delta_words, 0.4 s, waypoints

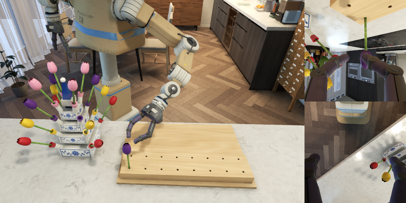R -440 374 963, 0 100 0, 73 0 -69, 126, tips 0 -74 146, 0 74 147. L -73 555 560, -61 49 -62, 73 4 -69, 22, tips 0 19 146, 0 -19 147. Base. Camera 714, 0 57 82, 100 0 0

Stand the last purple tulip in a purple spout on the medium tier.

R near 1 tipaway 0 L left 5 down 38 near 43 tipnear 1 ccw 1 tipright 2 open 1i500499500 B500500500
